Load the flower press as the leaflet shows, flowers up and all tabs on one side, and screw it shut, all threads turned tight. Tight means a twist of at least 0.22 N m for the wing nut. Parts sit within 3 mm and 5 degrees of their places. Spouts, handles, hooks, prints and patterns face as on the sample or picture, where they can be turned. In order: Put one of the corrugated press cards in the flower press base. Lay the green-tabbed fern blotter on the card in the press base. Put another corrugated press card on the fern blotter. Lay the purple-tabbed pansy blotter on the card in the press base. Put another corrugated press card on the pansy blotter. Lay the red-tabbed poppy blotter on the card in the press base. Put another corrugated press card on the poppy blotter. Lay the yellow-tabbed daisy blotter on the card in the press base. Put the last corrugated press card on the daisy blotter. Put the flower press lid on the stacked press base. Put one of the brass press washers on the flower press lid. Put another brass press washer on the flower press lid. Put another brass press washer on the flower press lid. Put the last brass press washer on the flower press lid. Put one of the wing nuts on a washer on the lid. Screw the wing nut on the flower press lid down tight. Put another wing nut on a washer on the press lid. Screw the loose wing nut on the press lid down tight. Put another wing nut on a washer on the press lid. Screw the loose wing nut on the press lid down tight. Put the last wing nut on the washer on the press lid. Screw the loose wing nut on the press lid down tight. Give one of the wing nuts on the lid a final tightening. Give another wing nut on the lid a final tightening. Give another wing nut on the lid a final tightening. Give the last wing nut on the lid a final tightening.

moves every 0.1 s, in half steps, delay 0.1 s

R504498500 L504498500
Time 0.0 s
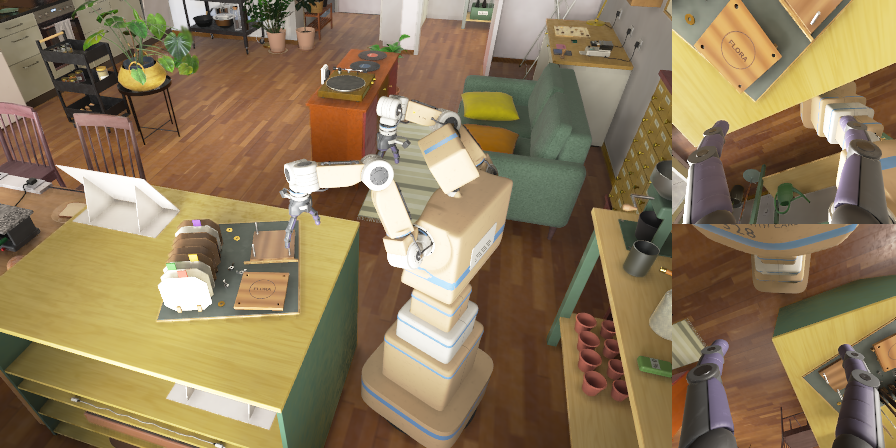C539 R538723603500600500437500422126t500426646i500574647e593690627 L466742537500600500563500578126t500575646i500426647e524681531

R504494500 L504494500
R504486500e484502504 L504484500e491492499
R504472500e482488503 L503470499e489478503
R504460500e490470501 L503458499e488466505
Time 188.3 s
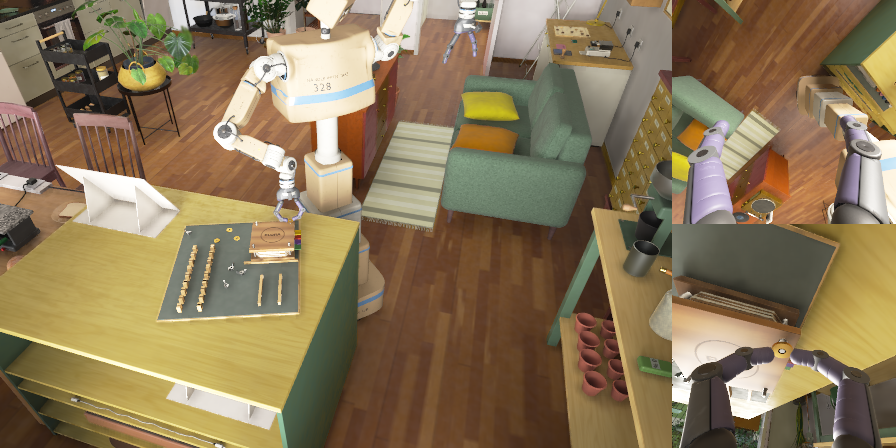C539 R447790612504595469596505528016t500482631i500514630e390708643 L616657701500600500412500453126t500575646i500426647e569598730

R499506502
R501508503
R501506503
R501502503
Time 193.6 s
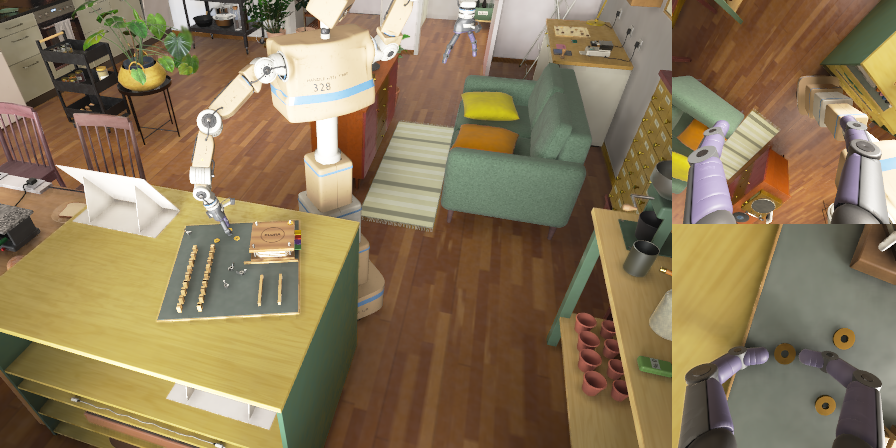C539 R380809622529595510534500406030t500477630i500523630e374698648 L616657701500600500412500453126t500575646i500426647e569598730

Ri500495500
Rt500503500
Rt500503500i500496500
Rt500503500i500496500
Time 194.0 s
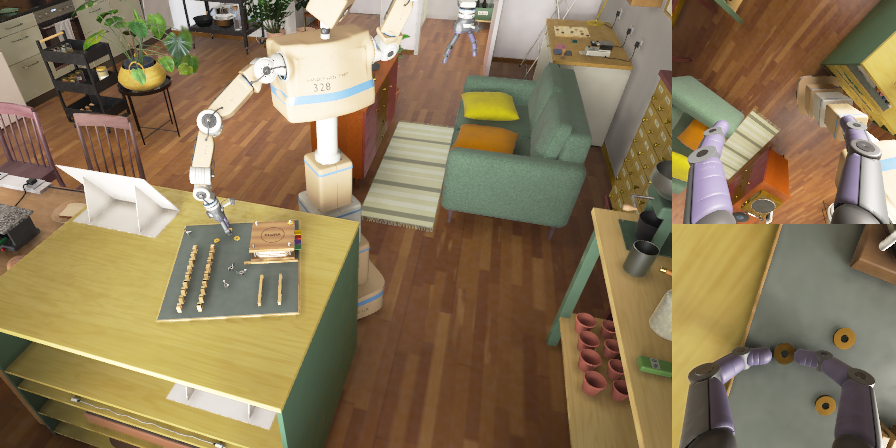C539 R380809622529595510534500406022t500479630i500518630e374698648 L616657701500600500412500453126t500575646i500426647e569598730

Rt500503500i500496500
Rt500499500i500500501
Rt500501499i500497498
Rt500502498i500495497
hold
Rt500504499i500495498
Rt500503500i500496499
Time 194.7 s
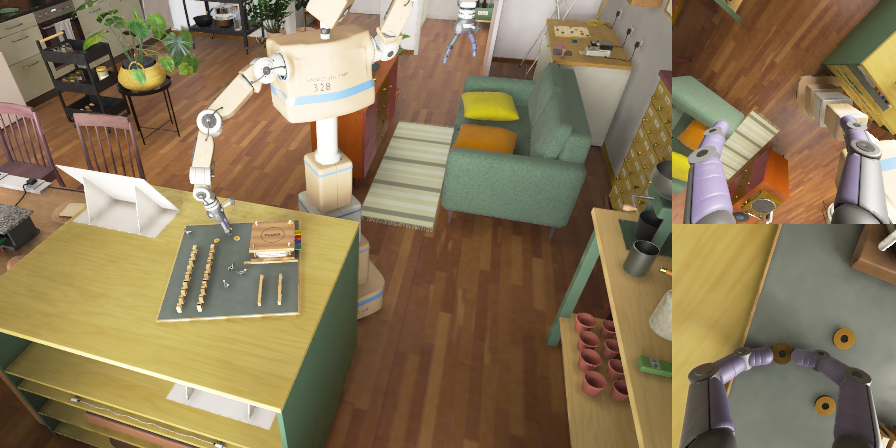C539 R380809622529595510534500406018t500481629i500515630e374698648 L616657701500600500412500453126t500575646i500426647e569598730

Rt500502500i500497499
hold
R501492503
R504470500500502500500t500502499i500496498
R515446495500506500500i500496499
R541436478500518500500
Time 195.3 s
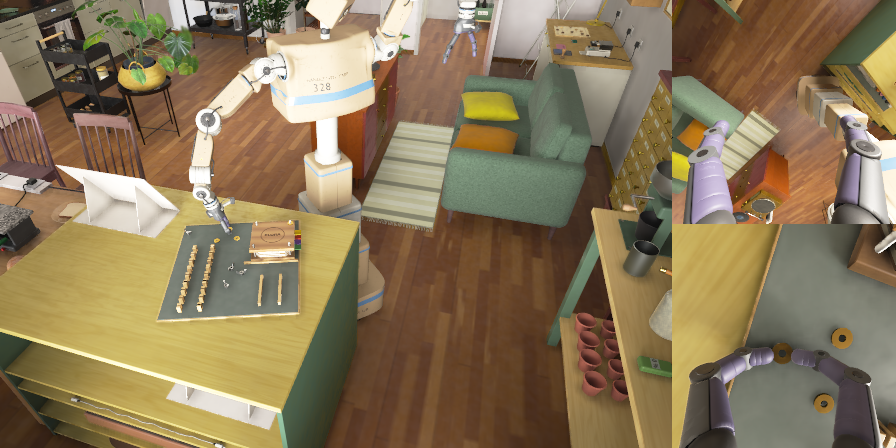C539 R380807621529595510534500406018t500481630i500515630e372696649 L616657701500600500412500453126t500575646i500426647e569598730

R569440462500532500500
R587446451501540498500
R590452449501542498500
R590454446501542498500
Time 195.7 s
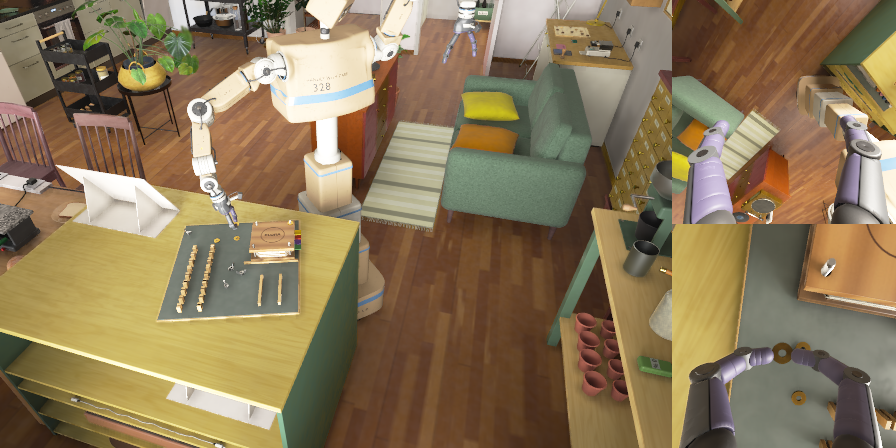C539 R392795614530595505515500401018t500481630i500515631e367688649 L616657701500600500412500453126t500575646i500426647e569598730

R591456447498542499500
R591456447498542499500
R591454447499542497500
R592454445501542498500
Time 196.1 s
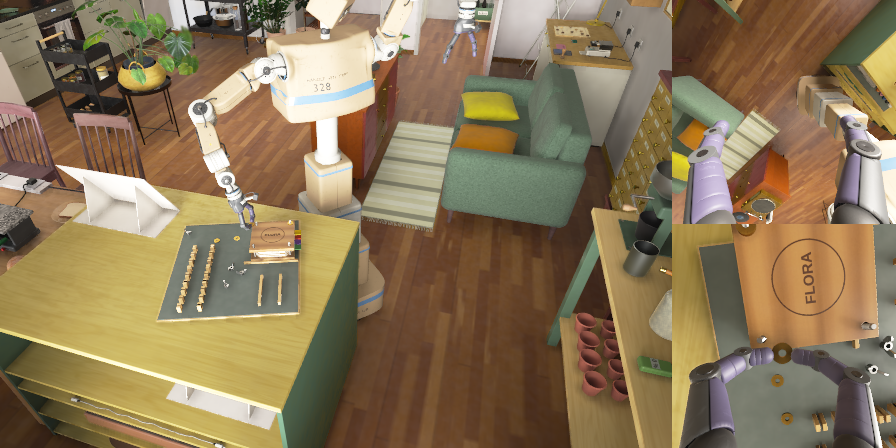C539 R411787602530595495486500401018t500481630i500515631e370689647 L616657701500600500412500453126t500575646i500426647e569598730

R594454446500542500500
R591456447500542500500
R591458447500542500500
R587482451500540500500e576522457
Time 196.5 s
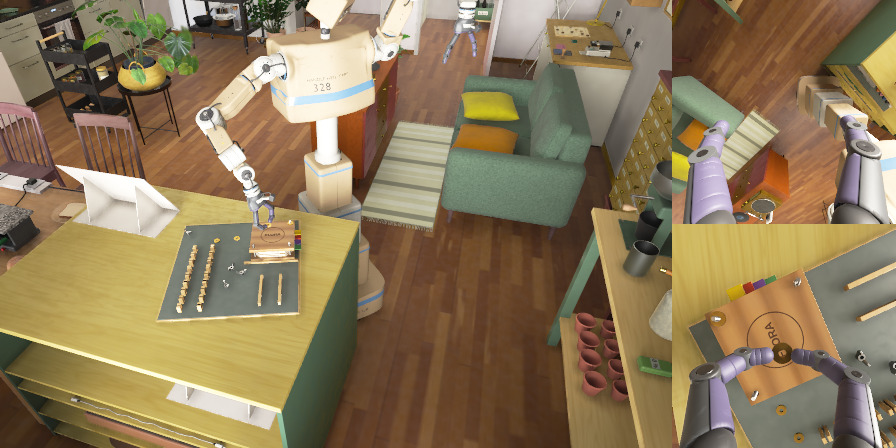C539 R430778590528595487457500410018t500481630i500515631e379695640 L616657701500600500412500453126t500575646i500426647e569598730

R580508454500536500500
R549534471497522501500
R521542492497510501500
R502530504t500503499i500496498
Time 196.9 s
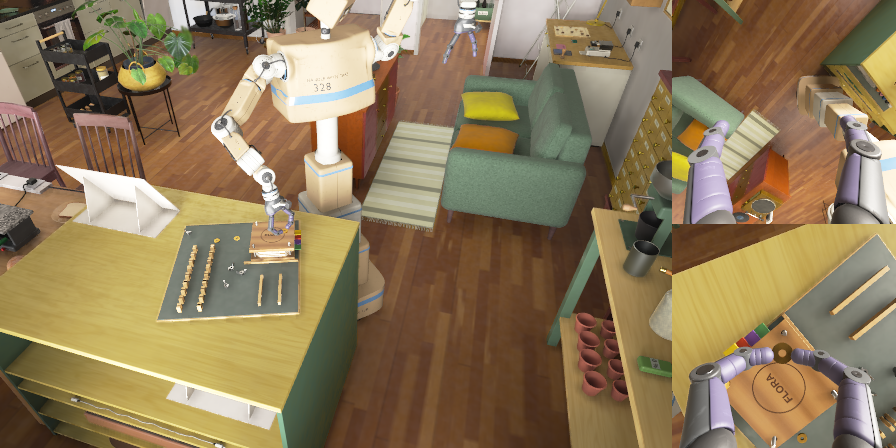C539 R445779580524595481437501423018t500481630i500515631e394700634 L616657701500600500412500453126t500575646i500426647e568598730

hold
R498500503500500500500t500502499
R499496502
hold
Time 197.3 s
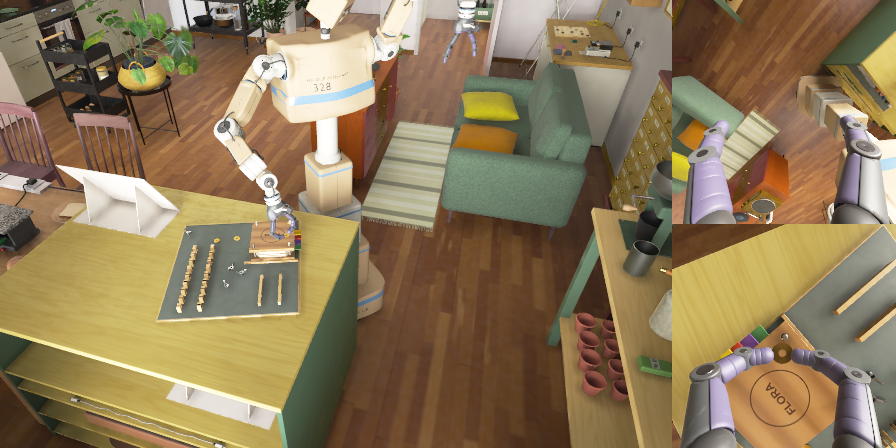C539 R445783580524595480436500423018t500481630i500515631e395701634 L616657702500600500412500453126t500575646i500426647e568598730

R502498501
R506506494
R511516490498500499500
R512520488497500501500
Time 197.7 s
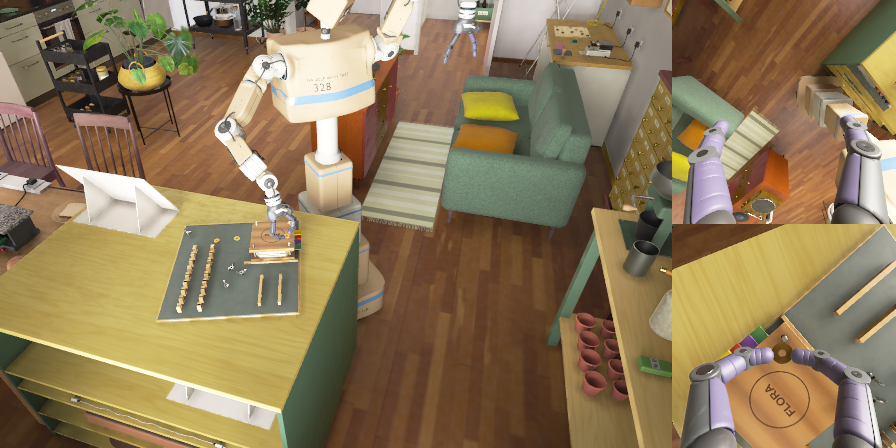C539 R446784580524595480436500423018t500481630i500515631e396702634 L616657701500600500412500453126t500575646i500426647e568598730

R510520492
hold
R502502501
hold
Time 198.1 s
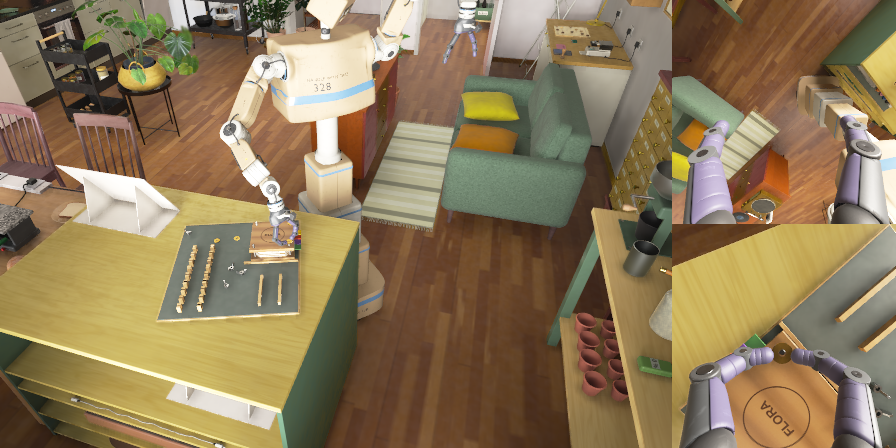C539 R448788577524595480436499423018t500481630i500515631e400703633 L616657701500600500412500453126t500575646i500426647e568598730

hold
hold
R500498504
hold
R500502504
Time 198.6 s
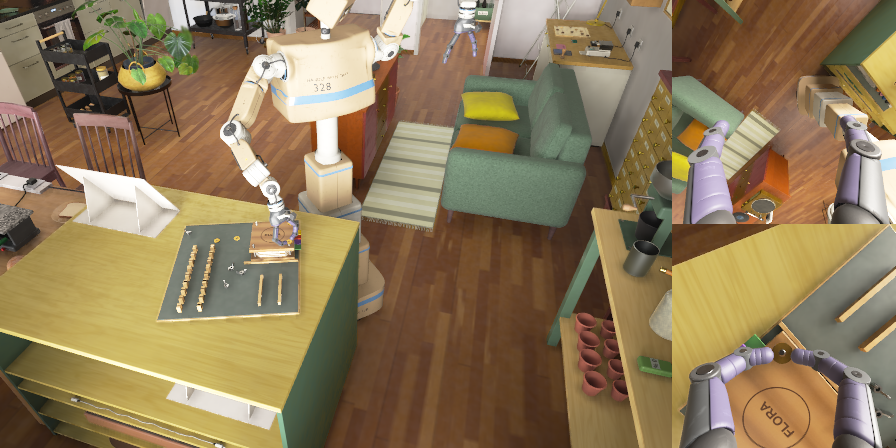C539 R448788577523595479436499423018t500481630i500515631e400703633 L616657701500600500412500453126t500575646i500426647e568598730

R500504504
R500506504
R501506503
R501506503
